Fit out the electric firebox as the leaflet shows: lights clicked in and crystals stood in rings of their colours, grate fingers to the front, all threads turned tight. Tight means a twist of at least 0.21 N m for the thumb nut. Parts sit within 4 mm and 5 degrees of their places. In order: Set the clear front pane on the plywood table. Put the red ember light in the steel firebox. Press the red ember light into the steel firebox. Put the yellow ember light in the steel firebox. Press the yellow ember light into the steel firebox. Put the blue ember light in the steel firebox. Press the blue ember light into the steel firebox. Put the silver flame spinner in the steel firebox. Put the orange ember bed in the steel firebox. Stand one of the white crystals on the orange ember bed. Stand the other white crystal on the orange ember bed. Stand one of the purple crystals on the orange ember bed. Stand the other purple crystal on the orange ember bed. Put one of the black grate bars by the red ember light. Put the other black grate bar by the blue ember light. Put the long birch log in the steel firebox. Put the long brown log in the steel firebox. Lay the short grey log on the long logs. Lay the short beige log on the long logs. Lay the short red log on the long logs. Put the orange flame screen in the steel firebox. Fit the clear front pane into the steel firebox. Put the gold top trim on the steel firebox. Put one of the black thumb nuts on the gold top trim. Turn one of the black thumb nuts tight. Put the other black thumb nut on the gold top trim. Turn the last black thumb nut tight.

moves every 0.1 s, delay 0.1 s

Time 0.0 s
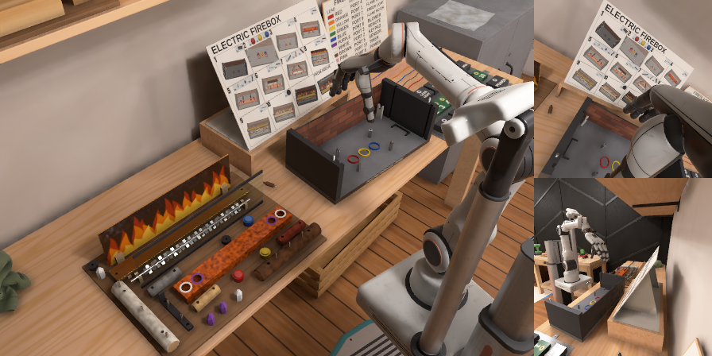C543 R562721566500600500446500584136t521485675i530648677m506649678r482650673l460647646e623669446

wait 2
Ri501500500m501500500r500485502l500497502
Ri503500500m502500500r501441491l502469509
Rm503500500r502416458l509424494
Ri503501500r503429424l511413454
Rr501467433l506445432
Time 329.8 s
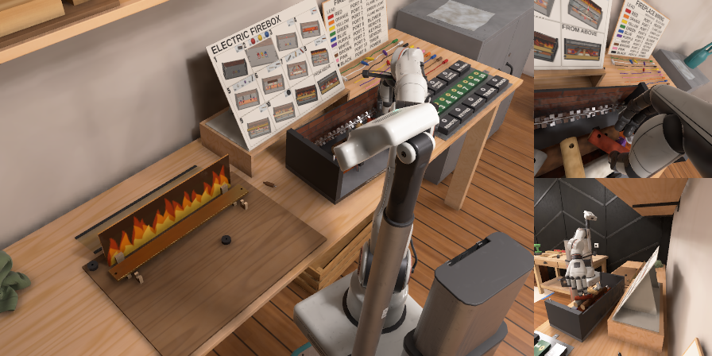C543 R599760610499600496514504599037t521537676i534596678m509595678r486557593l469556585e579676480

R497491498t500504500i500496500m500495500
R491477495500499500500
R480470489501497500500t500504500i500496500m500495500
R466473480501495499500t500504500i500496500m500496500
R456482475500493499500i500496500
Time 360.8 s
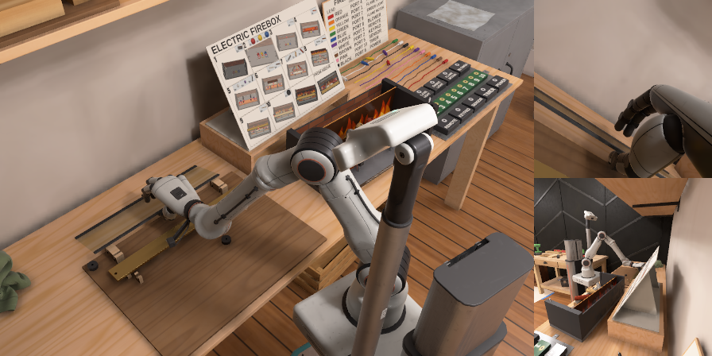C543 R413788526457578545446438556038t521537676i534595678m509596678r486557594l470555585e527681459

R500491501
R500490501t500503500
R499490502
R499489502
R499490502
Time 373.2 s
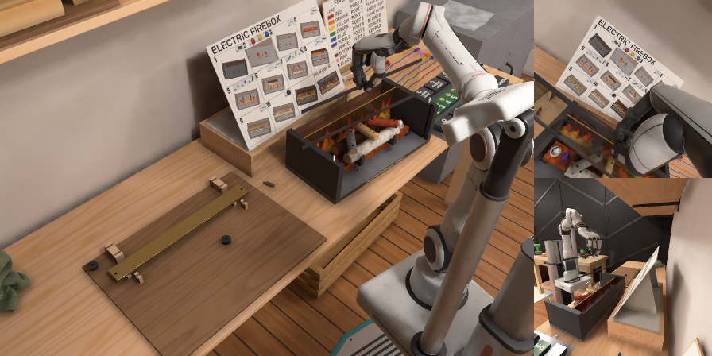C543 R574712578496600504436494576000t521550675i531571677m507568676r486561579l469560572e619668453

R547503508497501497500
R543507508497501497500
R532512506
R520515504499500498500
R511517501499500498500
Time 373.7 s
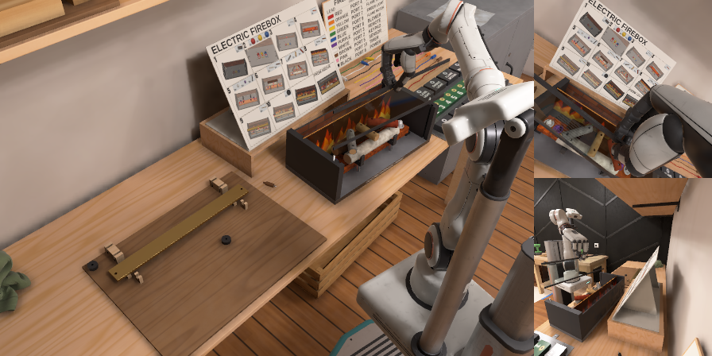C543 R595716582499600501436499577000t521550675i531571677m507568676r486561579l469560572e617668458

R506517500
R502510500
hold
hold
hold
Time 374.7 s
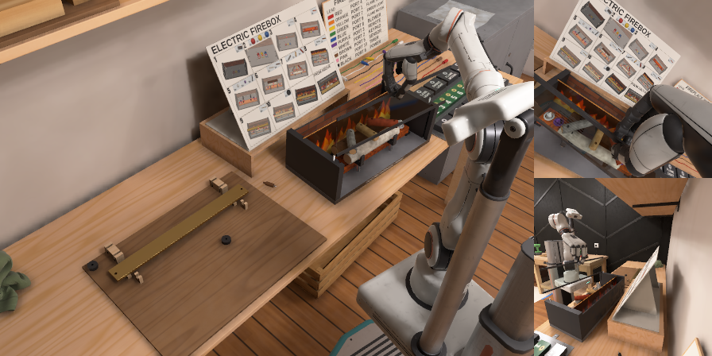C543 R597722583500600500436500577000t521550675i531571676m507568676r486561579l469560572e617668458

hold
hold
R501499499501499500500i496487494
R501499499501497501500
R500499499501497502500
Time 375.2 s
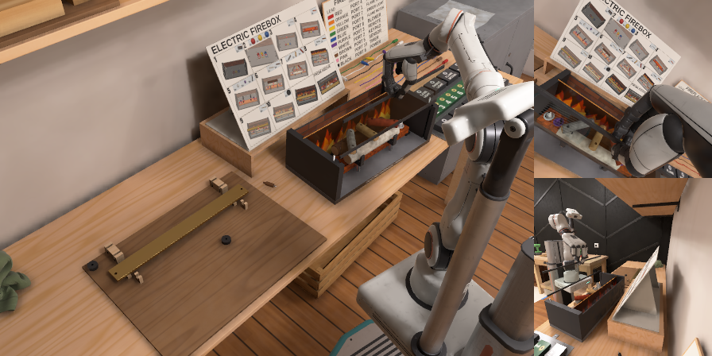C543 R597722583500600501435499576000t521550675i533569676m507568676r486561579l469560572e617668458

R500500499501497502500
R501500499502497501500
R501499499502497501500
R500499499501497501500
R500500499501498502500
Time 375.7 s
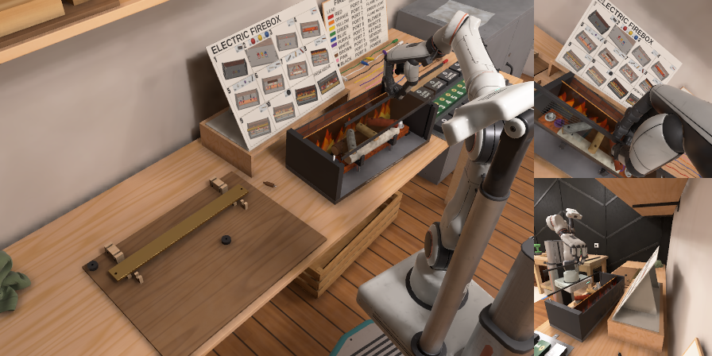C543 R597723583497600504431496572000t521550675i532569676m507568676r486561579l469560572e617668458

R500500499501498502500
R501500499501497501500
R500502499501497501500
R500504499
R501502499500499501500
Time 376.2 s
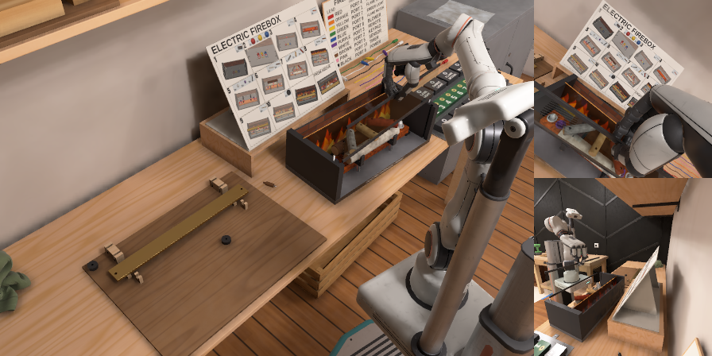C543 R597724582494600505428492569000t521550675i532569676m507568676r486561579l469560572e617668458

hold
R500499500
hold
hold
hold
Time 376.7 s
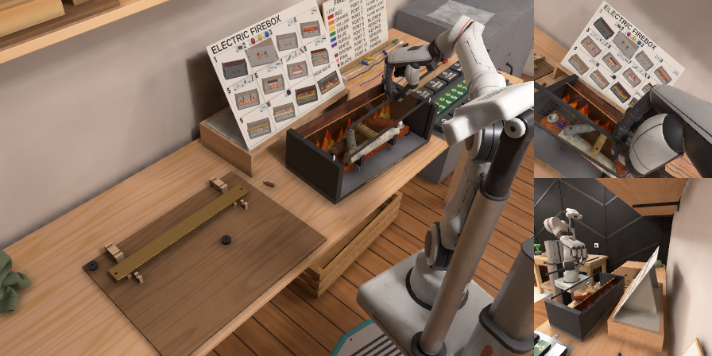C543 R597725582493600505427492568000t521550675i532569676m507568676r486561579l469560572e617668458

R500498499500501499500
R500497500500503499500
R500497500499503499500t500528489i497486493m500484490
R500498500499503499500
R500499500499503499500
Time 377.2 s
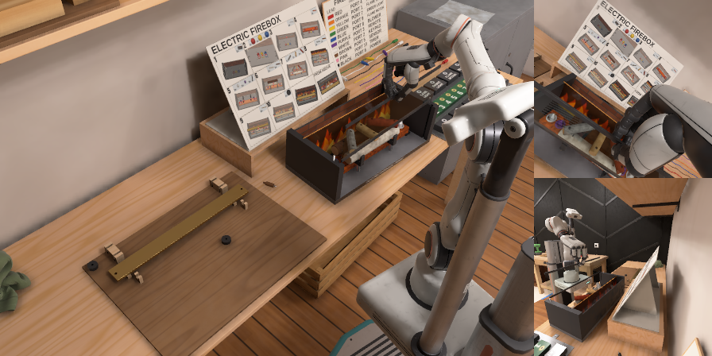C543 R597724583495600504430494571000t521550675i533569676m507568676r486561579l469560572e617668458

R500500499499502500500
R500499500499501500500
R500499500
hold
hold
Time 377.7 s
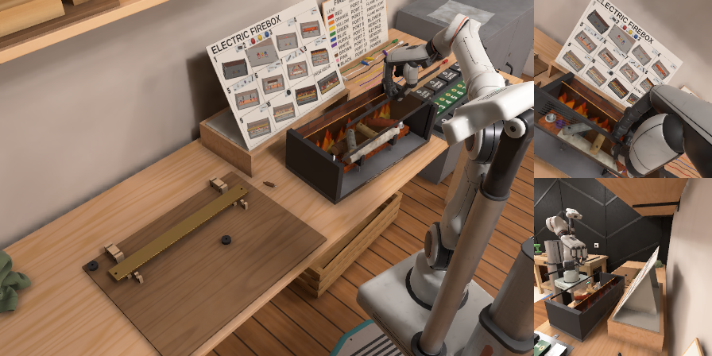C543 R597725583496600503432495573000t521549675i534568676m507568676r486561579l469560572e617668458

R500498499500502500500
R500498499500503500500
R500498499500503499500
R500499500500503499500
hold
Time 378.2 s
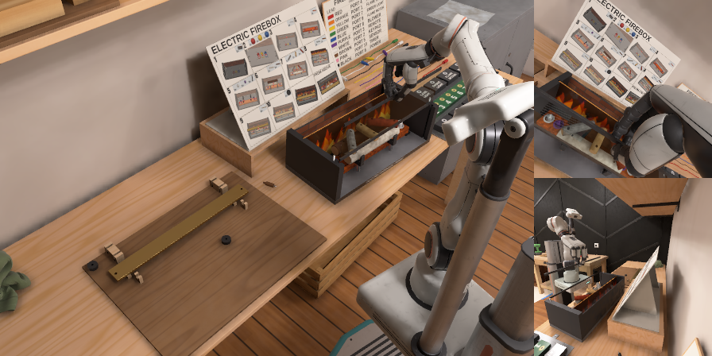C543 R597725583496600503435496576000t521549675i534568676m507568676r486561579l469560572e617668457

hold
hold
R500500500
R500501500
R500502500
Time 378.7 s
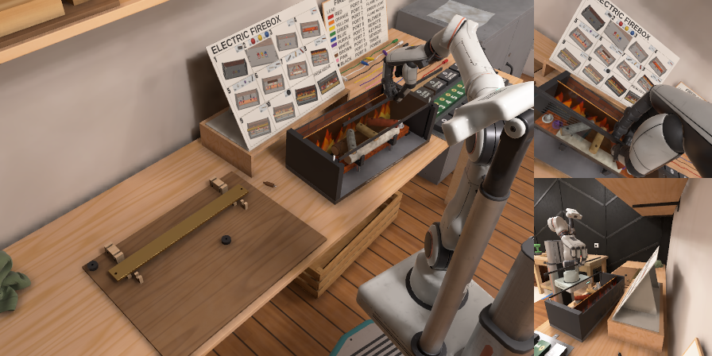C543 R597725583497600503435496576000t521549675i534568676m507568676r486561579l469560572e617668457

R501503499
R501503499t501529489i494486493m500483490
R500503499
R500503499
R500503499
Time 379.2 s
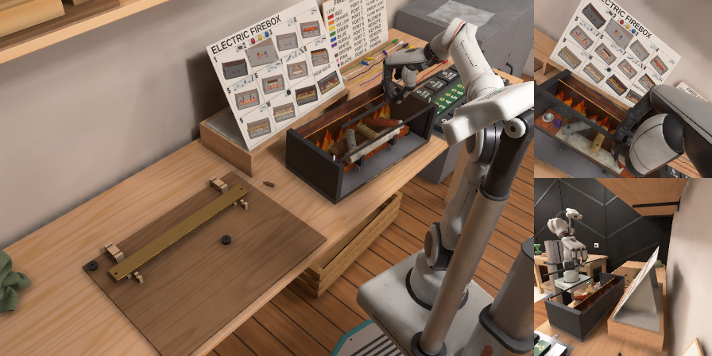C543 R597727583496600503435496576000t520550675i529569676m507568676r486561579l469560572e617668457

R500504500i500487494m499484490
R500506500
hold
Ri497486493m498485491
hold
hold
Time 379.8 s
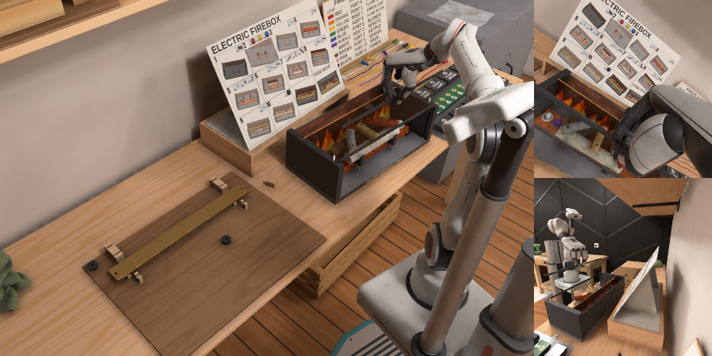C543 R597727583497600503435495576000t521550675i533569676m509568676r486561579l469560572e617668457

R500504499i495486493m500483490
R500501499
R500499499
R500497500
R500495500
R500493499
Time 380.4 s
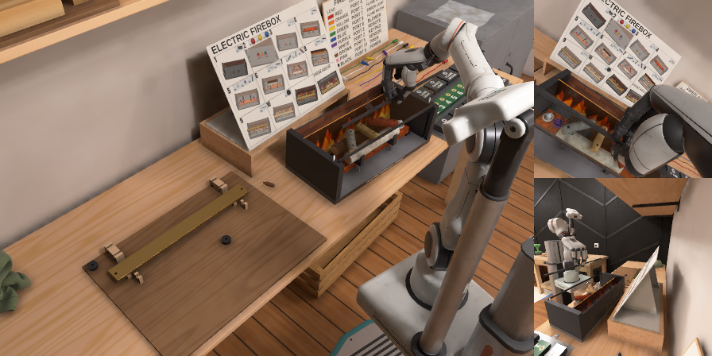C543 R597727583497600503435496576000t521549675i533568676m507568677r486561579l469560572e617668457

hold
hold
hold
R500496500500498501500
R501495500500497501500
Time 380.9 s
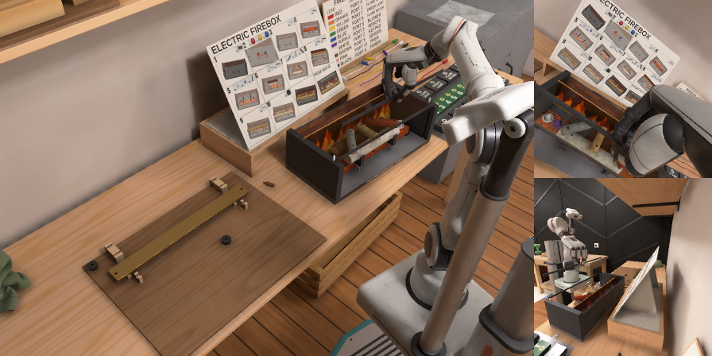C543 R597725583496600503435496576000t521549675i533568676m507568676r486561579l469560572e617668457

R501496500
hold
hold
hold
hold
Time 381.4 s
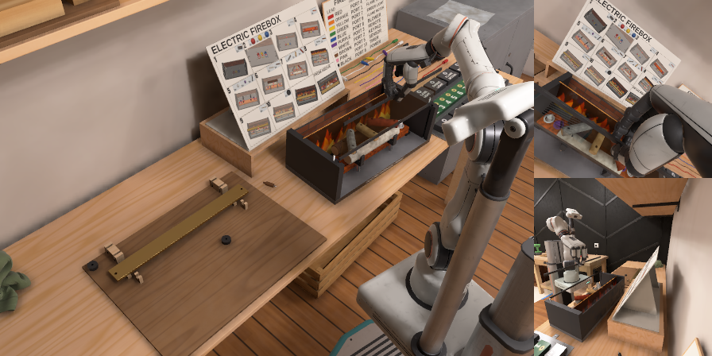C543 R597725583496600503434495575000t521549675i533568676m507568677r486561579l469560572e617668458

R500500499
R500502498
R500503498
R501502499
R501502500
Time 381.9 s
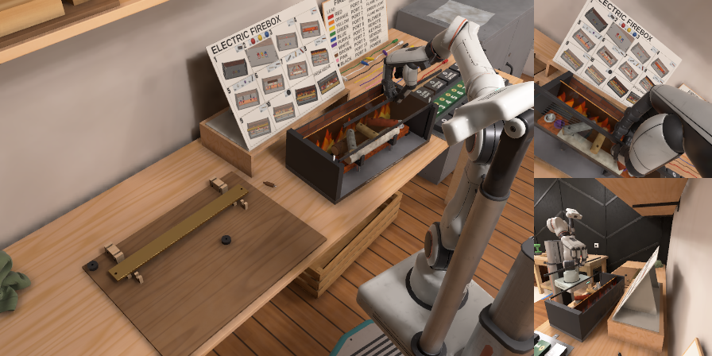C543 R597726583496600503433495574000t521549675i533568676m507568677r486561579l469560572e617668457

R500503500
R500503499
R500503499
R500503500501500500500
R500502500
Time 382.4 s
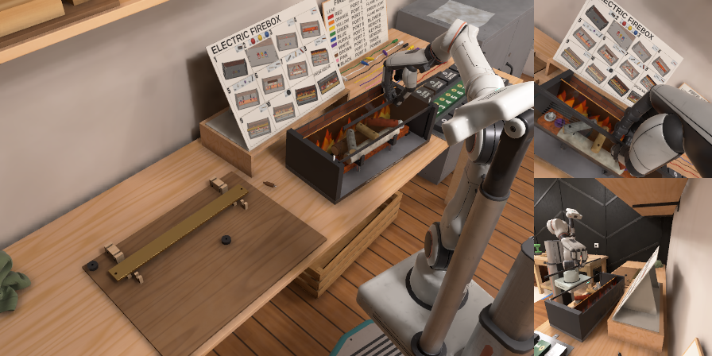C543 R597728583496600503434495575000t521549675i533568676m507568677r486561579l469560572e617668457

R500501499
hold
hold
Rt502529489i495485493m499483489
hold
hold
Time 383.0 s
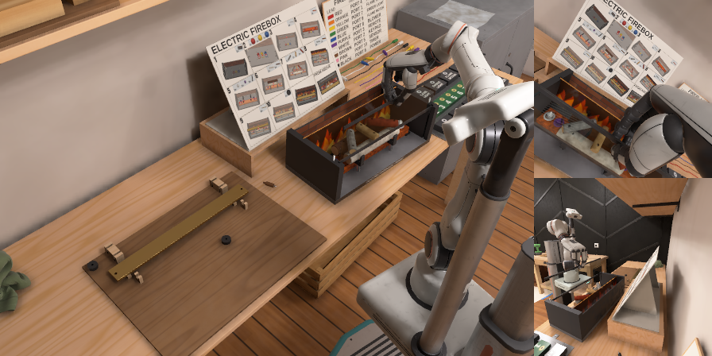C543 R597729583496600503433494574000t521549675i532569676m508568677r486561579l469560572e617668457

Ri498487493m498485491
R500500499
hold
Rt503529489m499482488
R499499499
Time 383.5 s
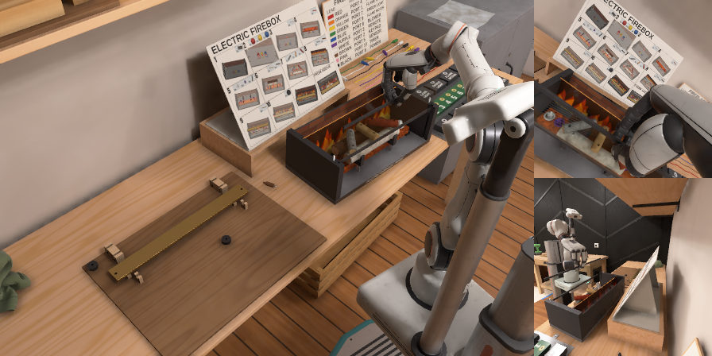C543 R597729583495600503433495574000t520549675i531569676m506568677r486561579l469560572e617668457

R498499500
R498500500m498485491
R500500500
hold
R501499499t503529489m499483489
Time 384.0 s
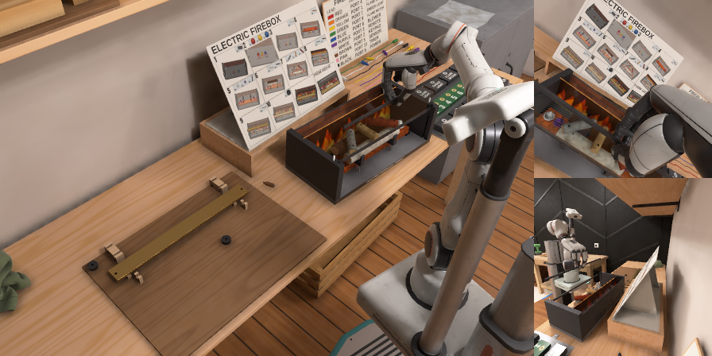C543 R597729583496600503433495574000t521549675i531569675m508568677r486561579l469560572e617668458

R501499499
R500499499
R499499499
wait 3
R500500499
hold
hold
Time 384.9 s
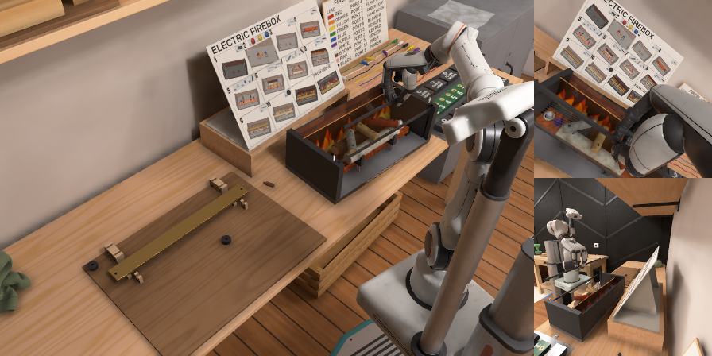C543 R597730583496600503433495574000t521549675i531569675m508568676r486561579l469560572e617668457

hold
R498500499500501500500
hold
R499500500
hold
R500500500
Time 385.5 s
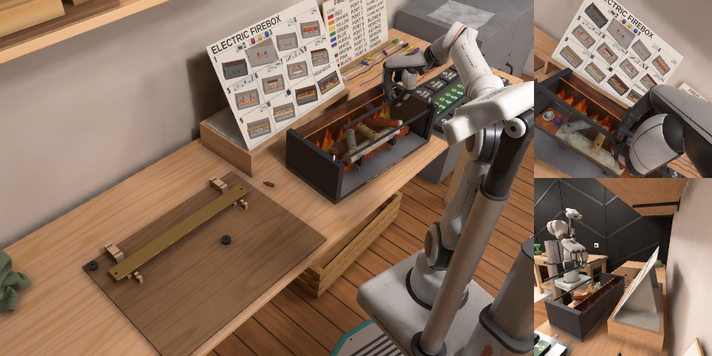C543 R597730584496600503434495575000t520549675i531569675m508568676r486561579l469560572e617668458

R501499500
R501499499t504530489i497487494m499482488
hold
R500499498
hold
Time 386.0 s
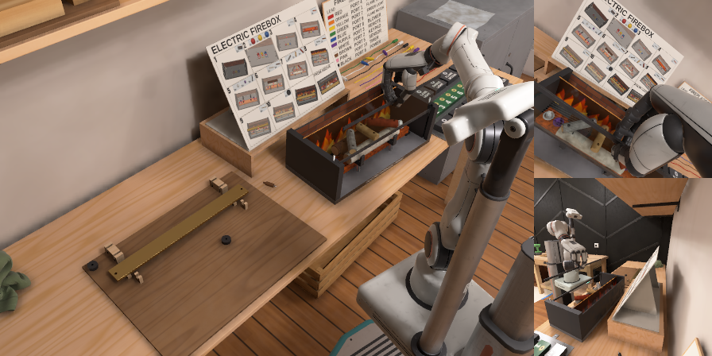C543 R597730584495600503434495575000t521549675i531569676m508568676r486561579l469560572e617668458

hold
hold
R499503499
R499509499
R499517498501500500500
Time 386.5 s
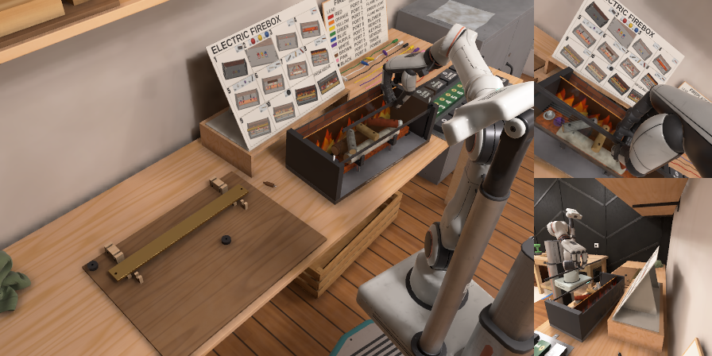C543 R597732583495600503434495575000t521549675i531569676m508568676r486561579l469560572e617668457

R500522498i498488494
R500526498501500499500
R500527498
R500527498501500500500
R500527499
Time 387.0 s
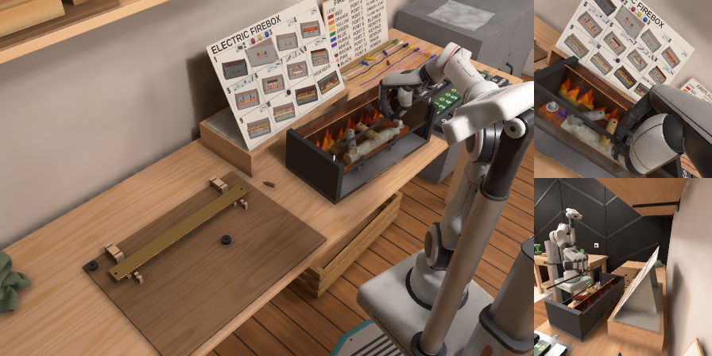C543 R597746583496600504433494574000t521549675i531569676m508568676r486561579l469560572e617668457

R500527500
R500526500
R501522499
R501516499
R500511499
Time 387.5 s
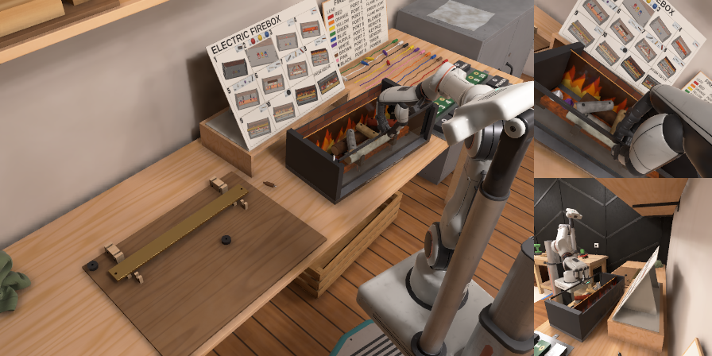C543 R597760583496600505433494574000t521549675i531569676m508568676r486561579l469560572e617668460

R500506500
hold
R500500499
hold
hold
R500499500
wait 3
Rt504530488i499489495
hold
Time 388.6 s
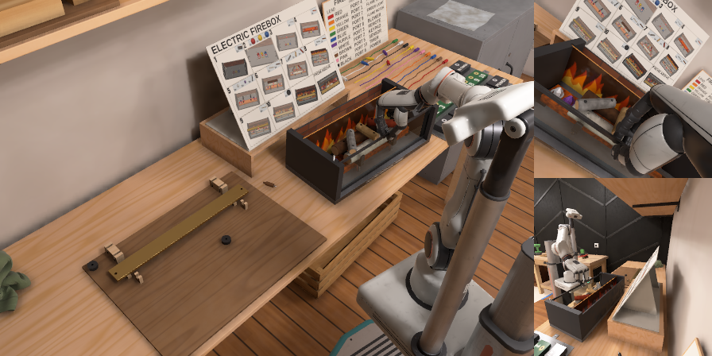C543 R597763583496600505433494574000t521549675i531569676m508568676r486561579l469560572e617668461

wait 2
Rt503521493i497492496m499487492
Rt501506498i499498499m500496498
Rt500499500i500501500m500501500
Rt500499500i501501500m500501500
Rt500499500i501502500m500502500
Rt500498500i500502500m500502500
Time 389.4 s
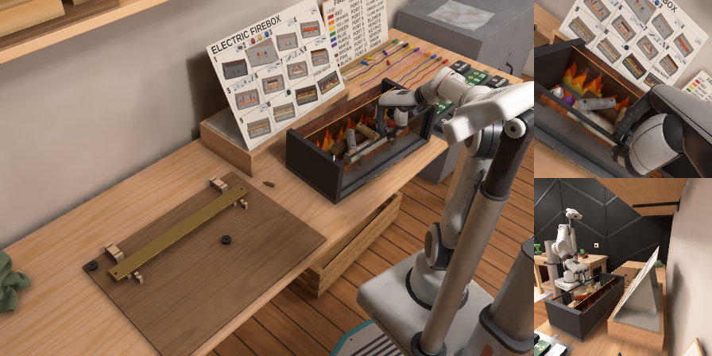C543 R597762583496600505433494574002t521547675i533571676m508570677r486561579l469560572e617668461

Rt500498500i500503500m500503500
hold
R500498499i501507501m500506500r500499502l500499502
R501492499t500502501i501508502m500509501r500497509l501497507
R501485499t500503501i501507502m501509501r500499507l501498505
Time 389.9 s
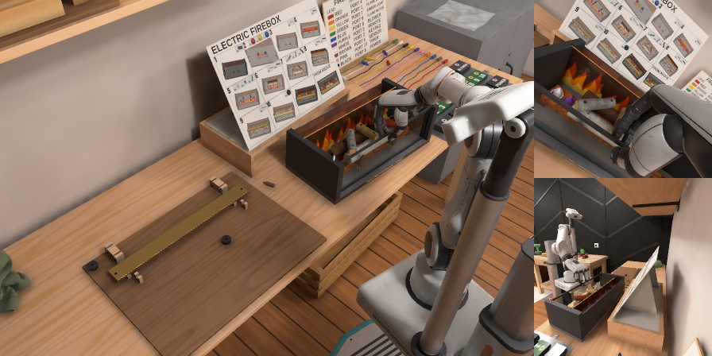C543 R597762583496600505433494574010t521545675i533577676m508575677r486560581l469559573e617668461

R501477499t500504501i500504501r500499504l501498508
R501476499t500503500i500502500r500497505l501499506
R500485499m500501500r500497505
Ri500501500r500499506
Rr500500503l500499501
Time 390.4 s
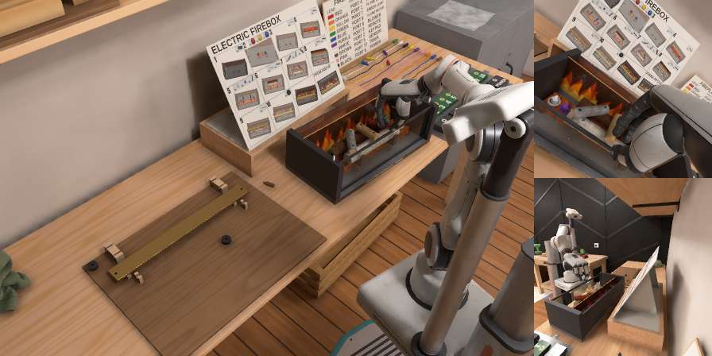C543 R597753582496600505434494574012t521549676i534582678m509583678r486556591l470556583e617668458

Rr500501502
hold
Rt500499500i500502500m500501500
R499490499t500494500i500507500m500507500
R498475498t500488500i500513500m500512500
R488465494t500484500i500516500m500516500
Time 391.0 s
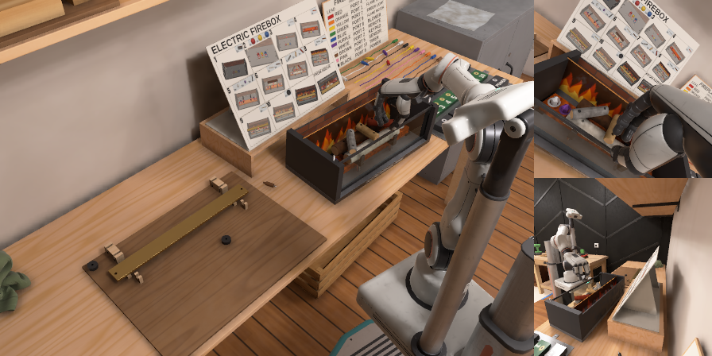C543 R597750582496600505433494574020t521546676i534587678m509587678r486557594l469555584e617668458

R474465488t500485500i500515500m500515500
R462473482
R454486478499499500500
R452499478499499500500
R452506478499499500500
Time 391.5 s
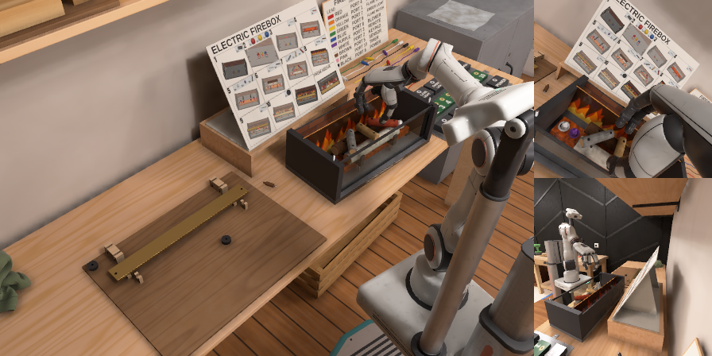C543 R579737574497600505433495574054t521529676i534604678m509604678r486557594l469555584e618669449

R452509478
R452510478
R452510478500499501500
R452510477
R452511477499499501500
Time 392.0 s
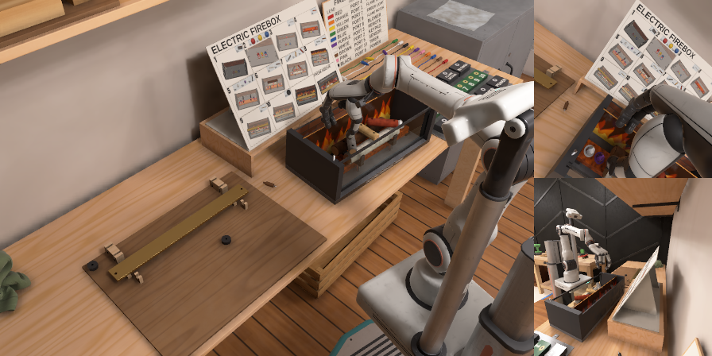C543 R552742562498600504432496574054t521529676i534604678m509604678r486557594l469555584e624669446

R453511478
R452511478499499501500
R452510478
R452511478
R452511478500499501500
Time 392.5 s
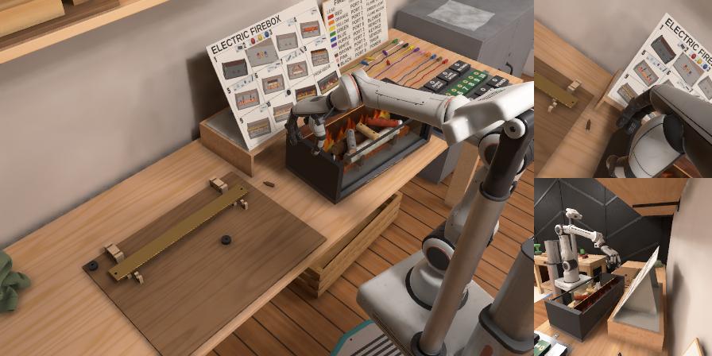C543 R526748549499600503432497573054t521529676i534604678m509604678r486557594l469555584e624668452

R452511478499499501500
R452510478499499501500
R453510478
R452511478499499501500
R453511478
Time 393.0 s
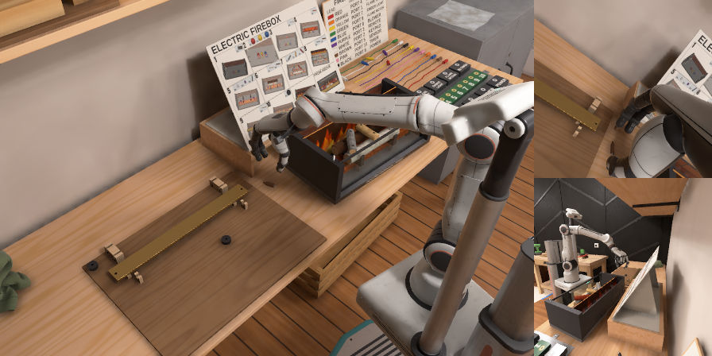C543 R497754536499600502431498572054t521529676i534604678m509604678r486557594l469555584e611668464

R453511479
R452510478
R453510478499499501500
R452510478
R454510479
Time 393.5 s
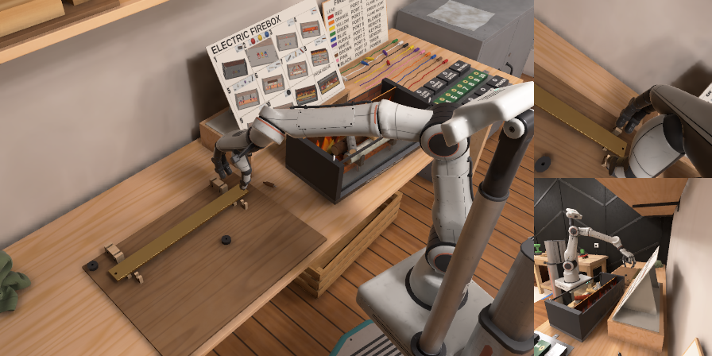C543 R473759525500600501430499572054t521529676i534604678m509604678r486557594l469555584e596671468

R454511479500499501500
R455513480499499500500
R456518480
R457523480
R464529483
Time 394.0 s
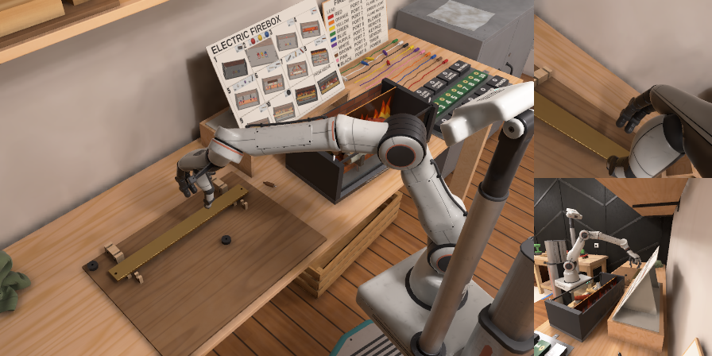C543 R447768513501600500430501571054t521529676i534604678m509604678r486557594l469555584e574680470

R474534489
R484534494
R493530497
R499518499
hold
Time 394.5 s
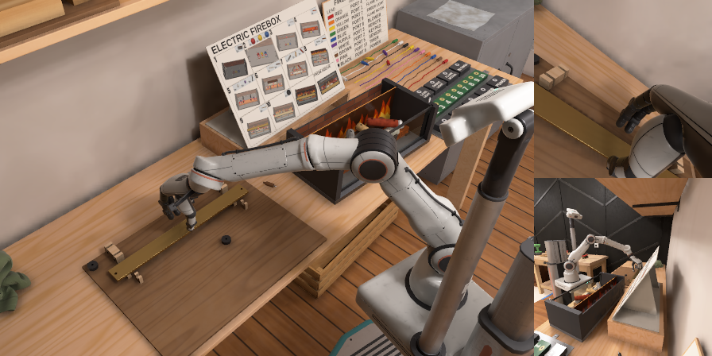C543 R436785508501600500429501571055t521529676i534604678m509605678r486557594l469555584e560690470

R502501501
hold
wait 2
R502498500
hold
R502498501
